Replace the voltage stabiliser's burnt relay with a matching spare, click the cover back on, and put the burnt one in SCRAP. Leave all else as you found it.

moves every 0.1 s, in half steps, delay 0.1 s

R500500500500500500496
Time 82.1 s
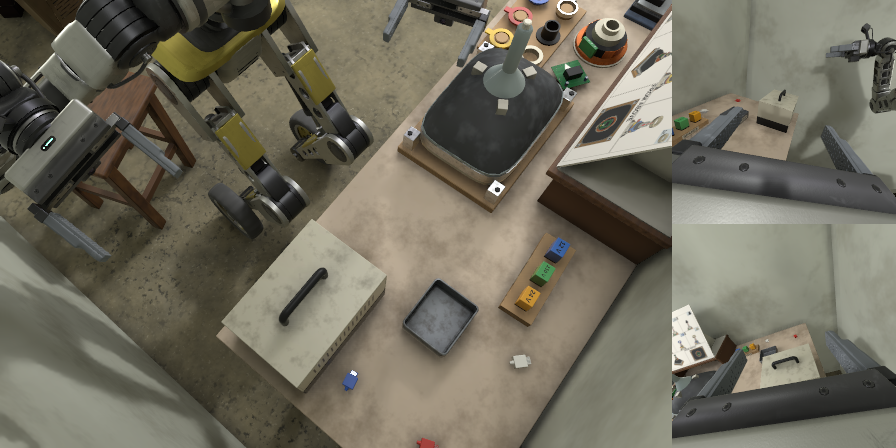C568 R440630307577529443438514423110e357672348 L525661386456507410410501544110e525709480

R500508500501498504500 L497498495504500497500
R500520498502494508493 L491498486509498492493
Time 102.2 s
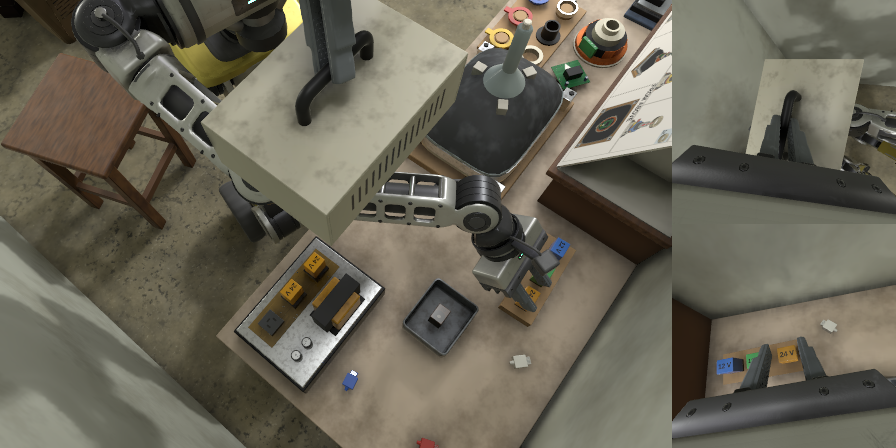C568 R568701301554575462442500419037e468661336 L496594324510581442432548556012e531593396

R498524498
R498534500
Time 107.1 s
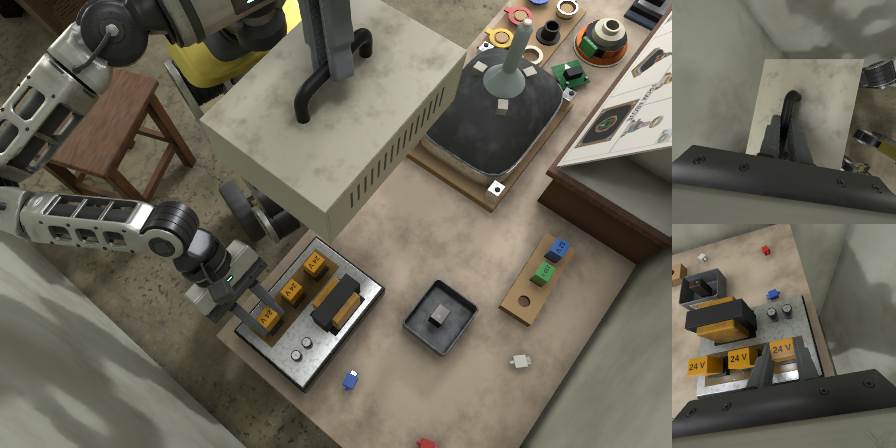C568 R465700291552574457437499422027e366659328 L495593325510581442432548556012e531593396

R500556500 L501500496
R500552500
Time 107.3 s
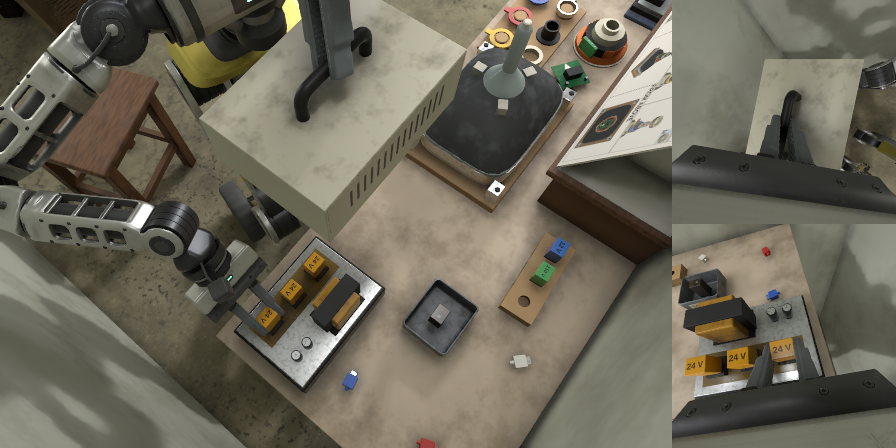C568 R465701291552573457437499422027e366659328 L495593325510581442432548556012e531593396

hold
hold
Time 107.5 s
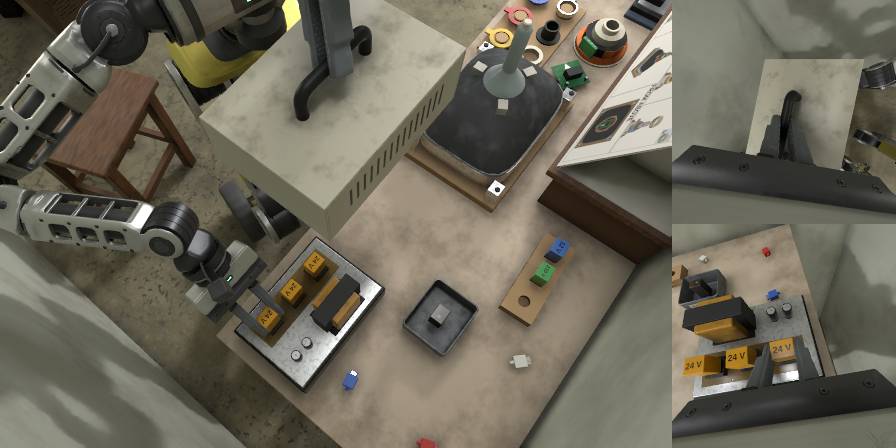C568 R465701291553573457437499422027e366659329 L495593325510581442432548555012e531593396

R500538500
R500522500
R500508500
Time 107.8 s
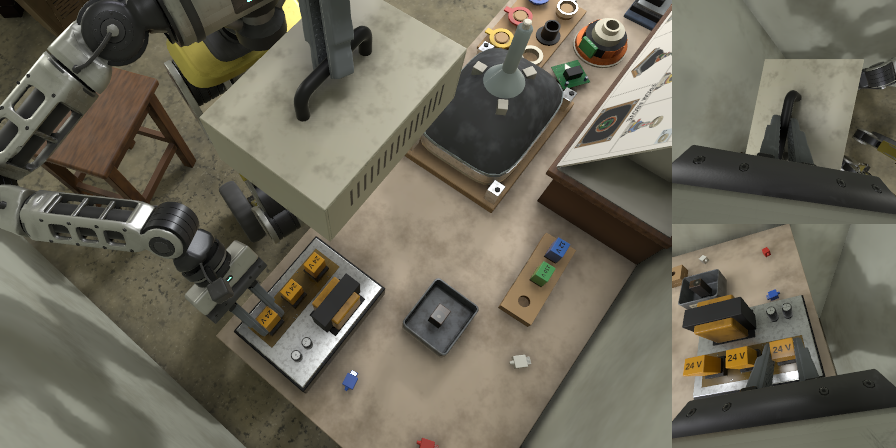C568 R465701291552574457437499422027e366659328 L495594325510581442432548556012e531593396

R500496500
R500494500
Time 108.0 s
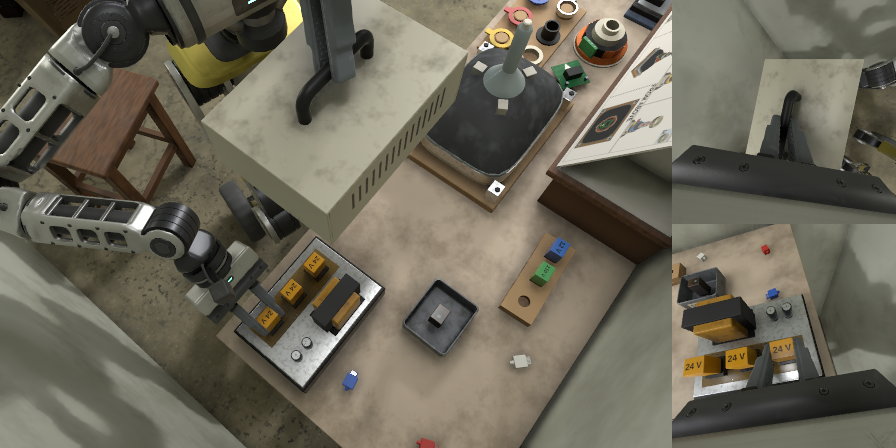C568 R466701291551575458437499422027e367660328 L496594324510581442432548556012e530593396

hold
hold
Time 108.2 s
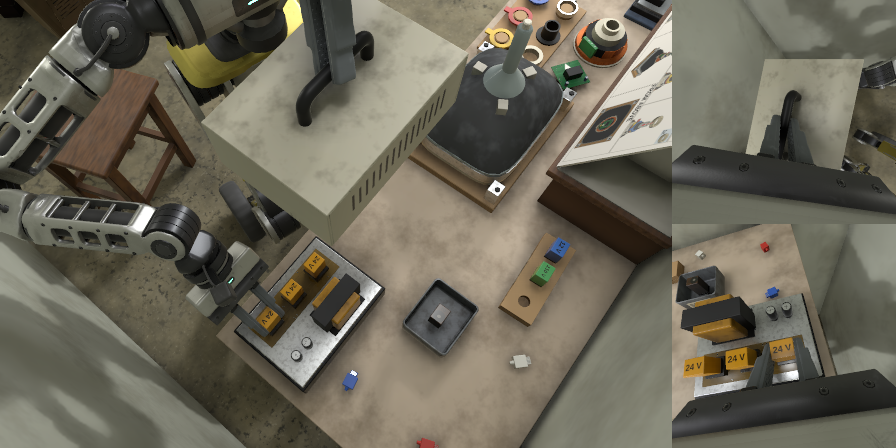C568 R466701291550576459437499422027e367660328 L496594324510581442432548556012e530593396

R500492500
R500494500500500498515
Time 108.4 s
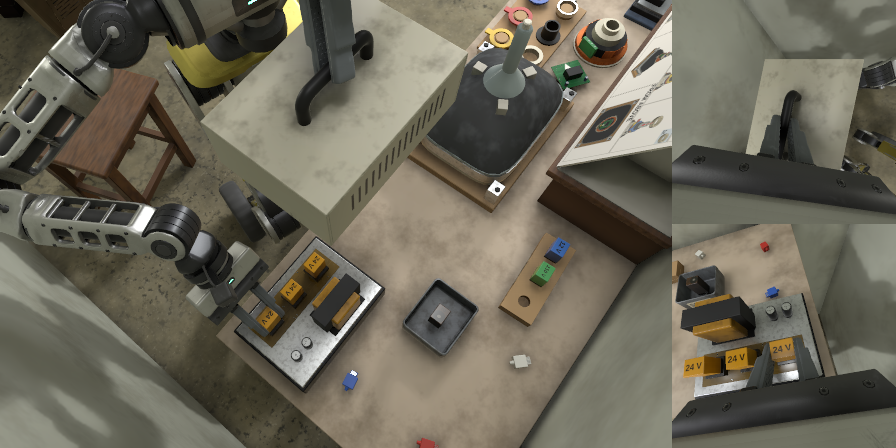C568 R466701291550576459437499422027e367660328 L496594324510581442432548556012e530593396

hold
hold
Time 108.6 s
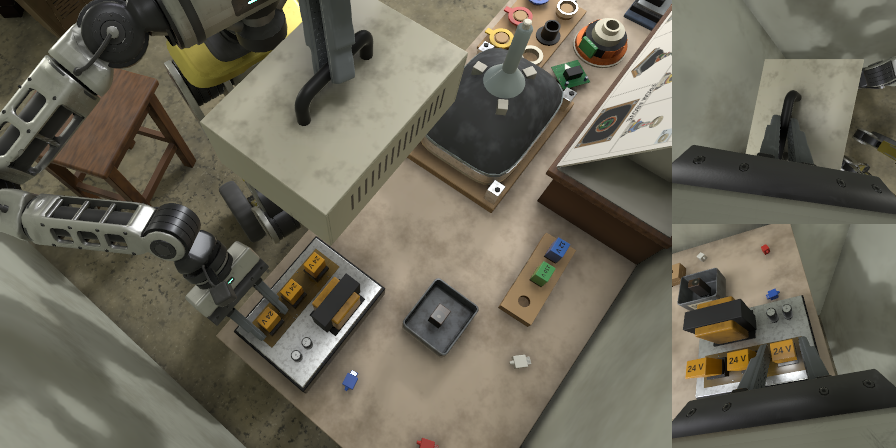C568 R466700291551575458437500422042e367660328 L495593324510581442432548556012e530593396

hold
R498500502 L500502500
R498482500 L494518493
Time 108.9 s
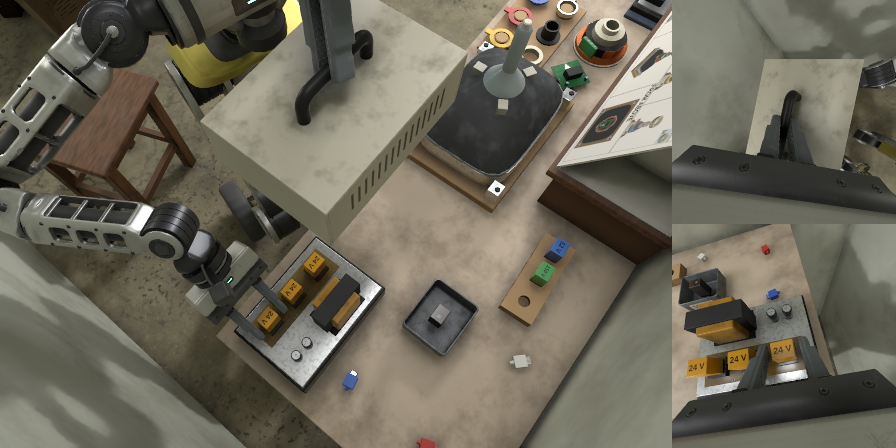C568 R466700291551575459437500422042e367659328 L496594324510581442432548556012e531593396

R498462500e501480496 L490538482
R490442502 L484564471
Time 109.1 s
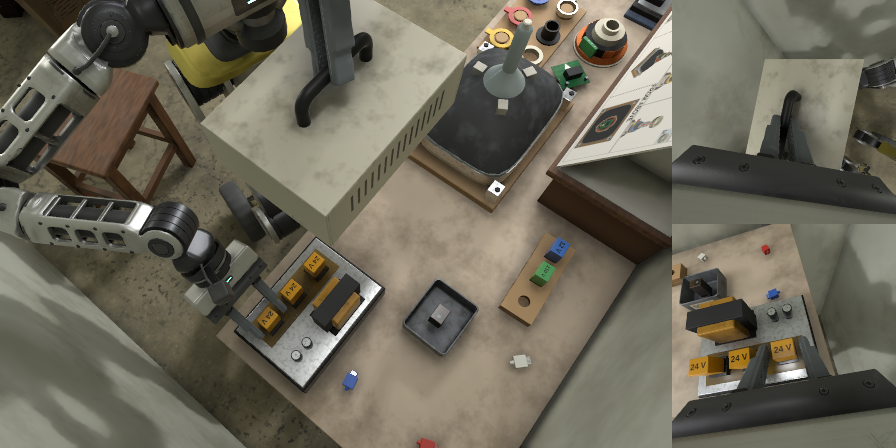C568 R465697291551575459437500422042e366657328 L495596323510581442432548556012e531595395

R476428503500498500507 L478582464
R448436507500494502500 L475592460
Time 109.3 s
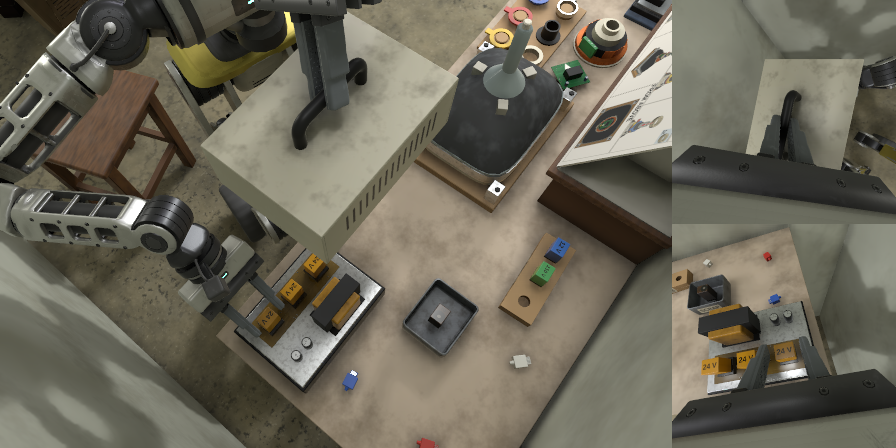C568 R464691291551575459437500422042e364654329 L493604319510581442432548555012e533599392

R427452511500492502506 L475594458
R415462512500492500500 L475592460
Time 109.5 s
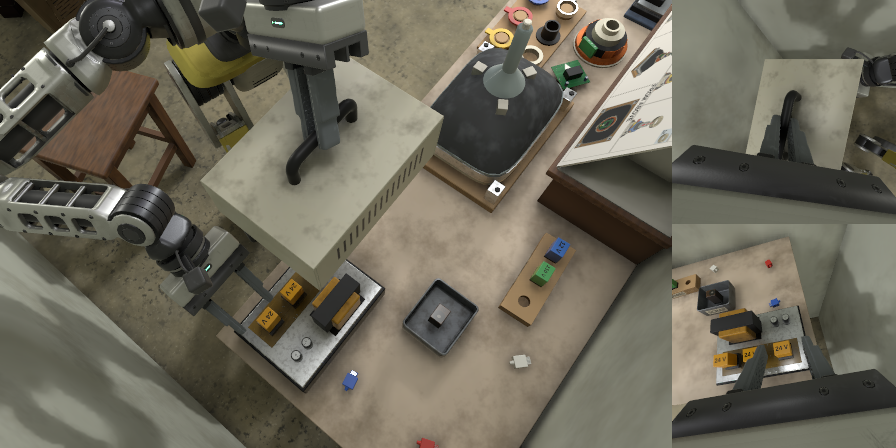C568 R457684292552576460439499420054e358647335 L490615315510581442432548556012e533603389

R411468515500490500505 L473592461
R411468513502490502500 L473592461
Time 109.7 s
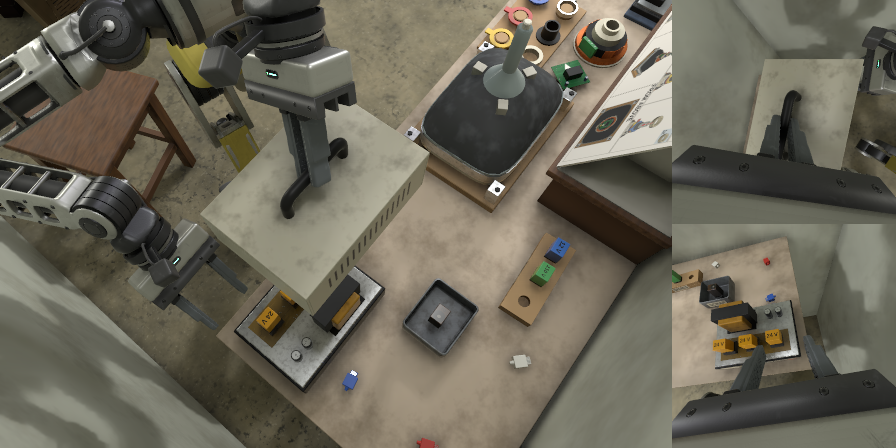C568 R448680294553576462442499419059e350638344 L488625310510581442432548556012e532608385

R411470513502490502505 L475592458
R415470512500492500500 L477592458
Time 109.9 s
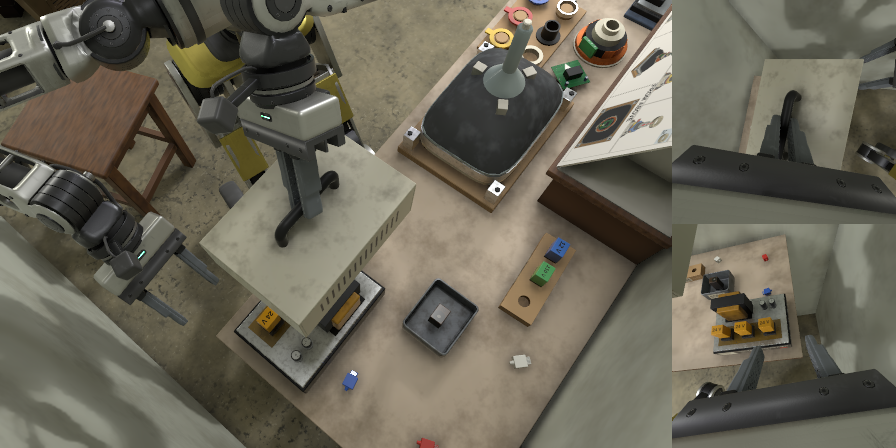C568 R438677295554576464445500417064e346631355 L485635306510581442432548556012e531613382

R419472513500492500500e476476583 L477592460
R437478509500492502500 L480594465
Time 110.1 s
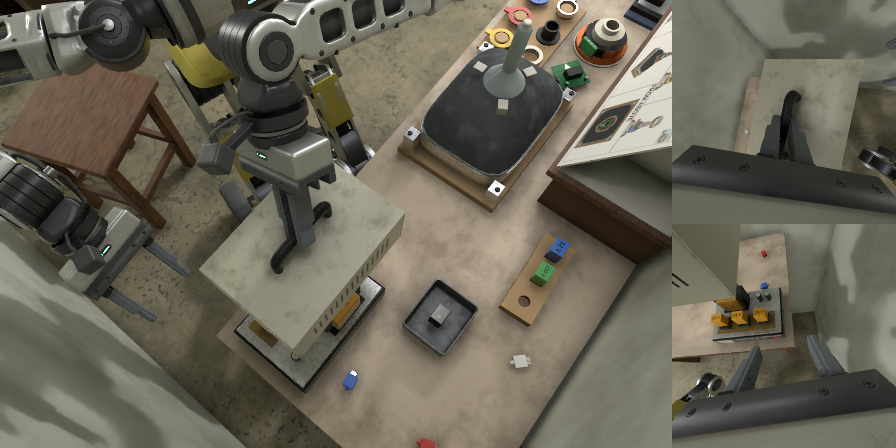C568 R429674297555576465447499415064e343628364 L482645301510581442432548556012e529618379

R457486507502494502500 L484592473
R478492505 L491574486
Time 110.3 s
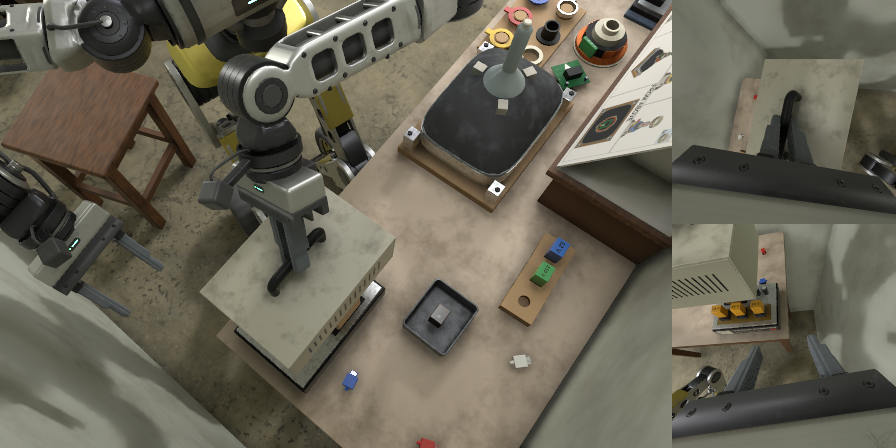C568 R423671298555576467450499414064e342628369 L480656298510581442432548556012e527623377

R494498501500500500503 L497550496
R500500500 L498524500
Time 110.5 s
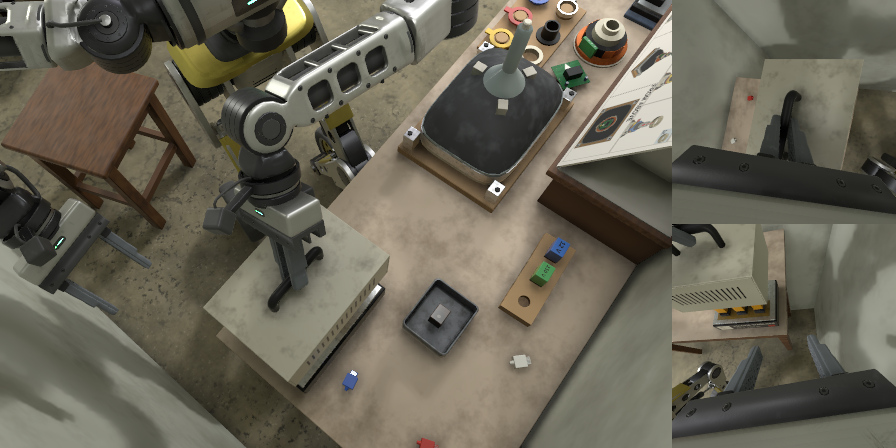C568 R421671298556577468450500413064e342628369 L479662296510581442432548556012e527625376

hold
L500498502
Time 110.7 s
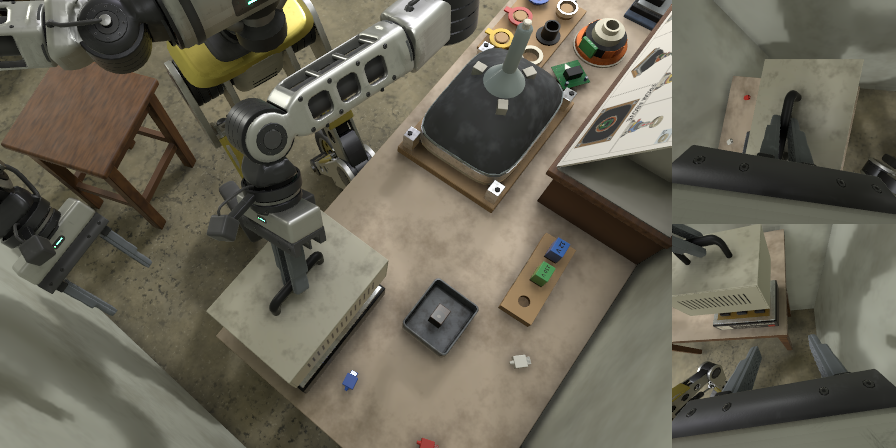C568 R421671298556577467450500413067e342628369 L479665296510581442432548556012e527626376

hold
hold
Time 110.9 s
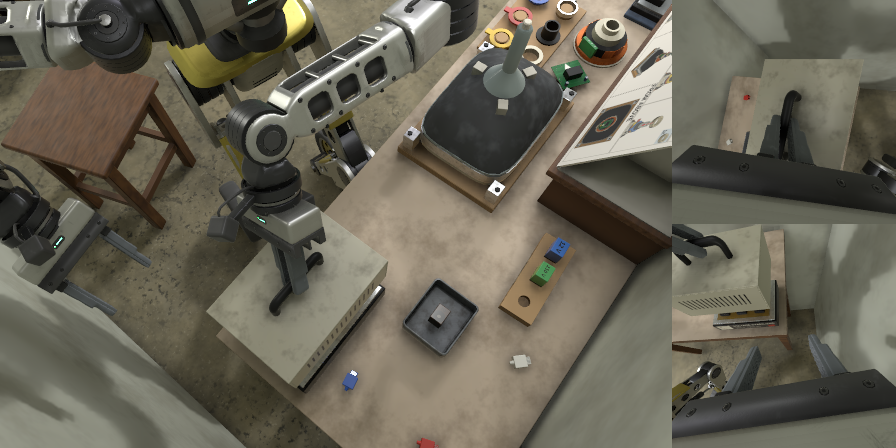C568 R421671298555577467450500413067e342628369 L479665296510581442432548556012e527626376

hold
L500518500500498500500
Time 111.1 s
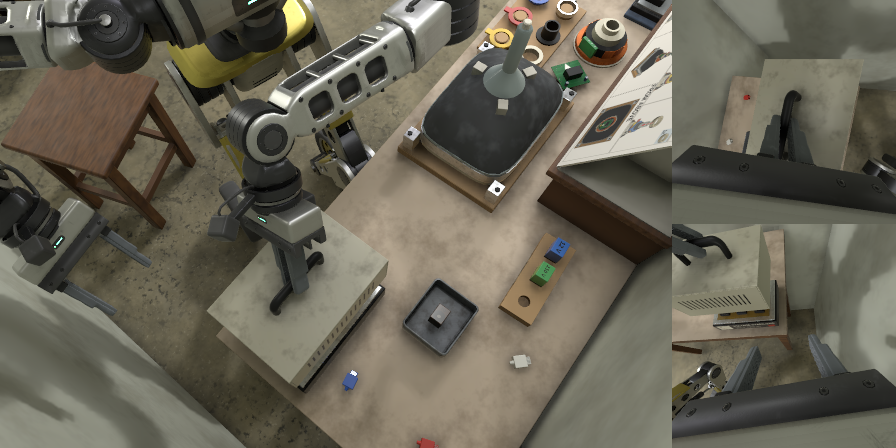C568 R421671298555577467450500413067e342628369 L479665296510581442432548556012e527626376

L500542498
L498560498
